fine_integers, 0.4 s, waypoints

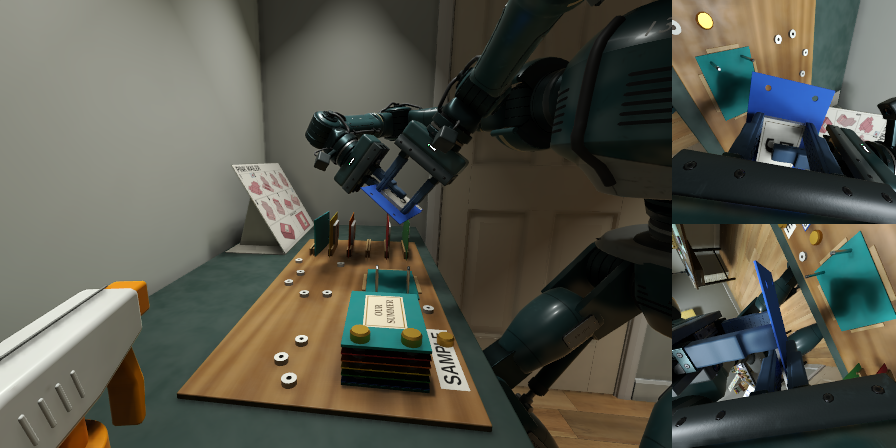R 363 -171 817, -60 50 -62, 47 -40 -78, 8. L 377 -138 821, 47 -40 -79, 60 -51 62, 50. Base. Camera 578 390 887, -17 -96 -21, -98 17 0
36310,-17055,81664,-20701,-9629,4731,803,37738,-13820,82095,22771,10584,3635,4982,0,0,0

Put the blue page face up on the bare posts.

36208,-17042,81762,-20700,-9629,4732,3403,37805,-13848,82049,22761,10605,3632,4482,-1,-1,0
